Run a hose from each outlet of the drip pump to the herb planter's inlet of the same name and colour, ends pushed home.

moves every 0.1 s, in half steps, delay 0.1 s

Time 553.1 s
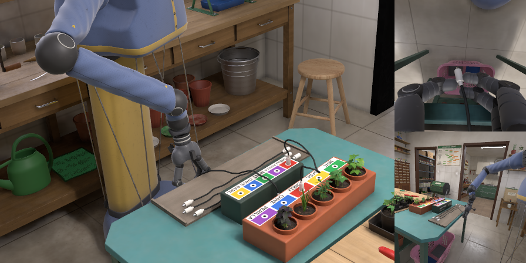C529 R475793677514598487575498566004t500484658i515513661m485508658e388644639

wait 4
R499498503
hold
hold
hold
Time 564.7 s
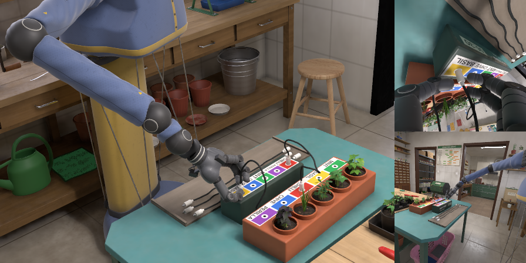C529 R512751611568572511523465591024t500476659i515523660m485523661e365632642

R441448483t500497500i500503500m500503499
R434440477t500497500i500504500m500503498
R437444478i500503500
R464464487t500498500m500502500
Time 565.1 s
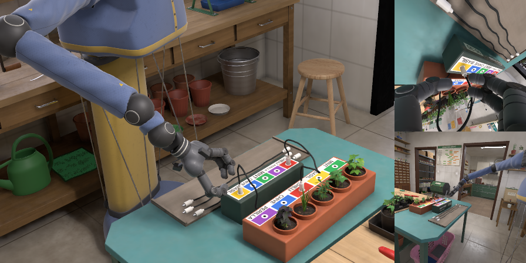C529 R500741607568572510523465591031t500473659i515526660m485527660e351630647

R489486498
hold
Rm500499500
hold
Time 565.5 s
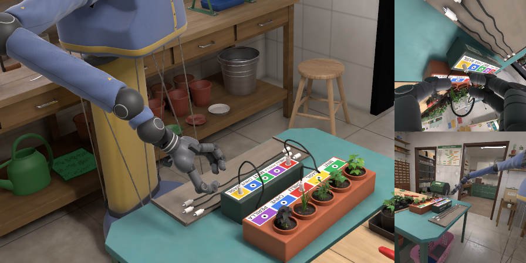C529 R498738605568572511522465591034t500471659i515527660m485528660e350630647

R497492503498498501500t500499500i500501500m500501500
R496474499492480501500m500501500e514488493
R497454497484460503500t500498500i500502500
R498444494482450504500t500499500i500501500m500501500
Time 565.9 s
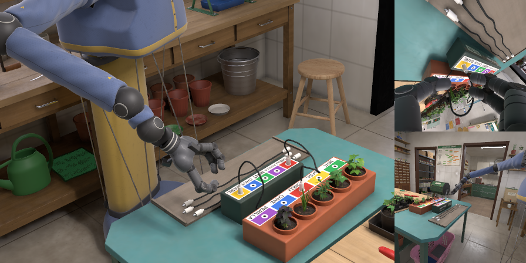C529 R497735605567573515513469594035t500471659i515528660m485528660e352627647

R496444495481448507500t500498500i500502500m500501500
R498444494481448507500i500501500
R501444496481448507500i500501500m500501500
R505450496481448507500m500501500
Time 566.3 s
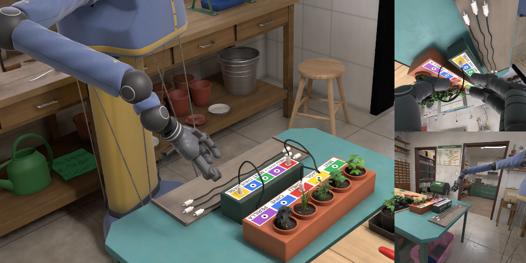C529 R496723603554579528473484595038t500469658i515530660m485529660e361623643

R511458496481448507500
R521468495481448507500e602458477
R530476496481448507500e609452478
R537482496481450507500
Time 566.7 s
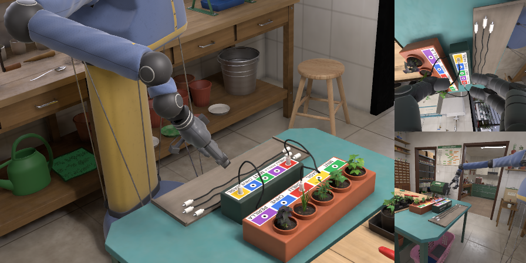C529 R499717602541584534443494582039t500468658i515530660m485530660e379615639

R538486495481450507500
R538488495480448505500
R539488497479448505500
R539488497479450507500
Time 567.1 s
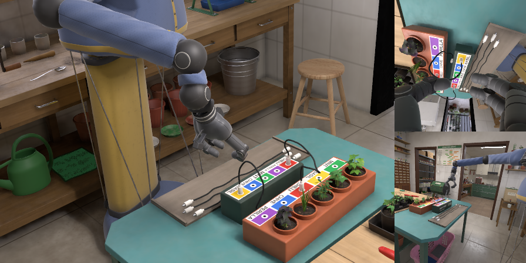C529 R506715600525590535417502555039t500468658i515530660m485530660e401606638

R539488497481450507500
R539490497480448505500
R539490497479448505500
R537490497479450505500e598466520
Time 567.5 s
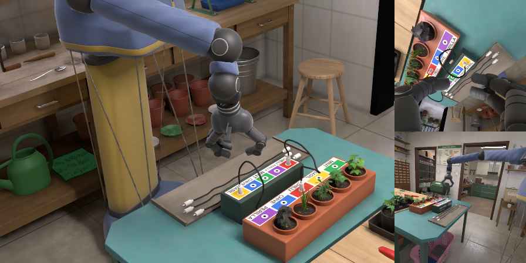C529 R514713598510595528402504520039t500468658i515530660m485530660e422598640

R536496500480452505500
R527518503484460503500e565508511
R517542507488472502500e543534502
R503556509492484503500e525540498
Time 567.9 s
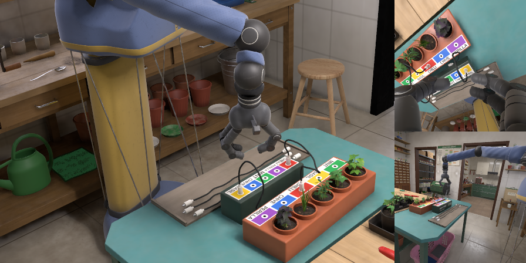C529 R521716598499598517401501487039t500468658i515530660m485530660e434597643

R500556511494492502500t500501500m500499500e516538497
R498554511496494499500e508548493
R498550513497496499500e504552492
R497530510e507536495
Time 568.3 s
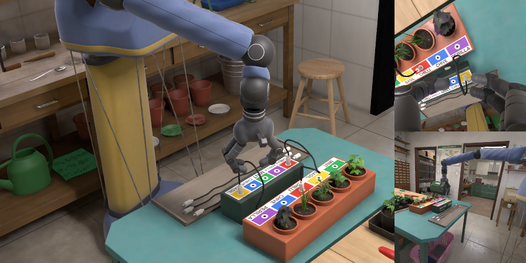C529 R521729599497599514402500479038t500469658i515530660m485529660e435605641

Re508516499
hold
hold
hold
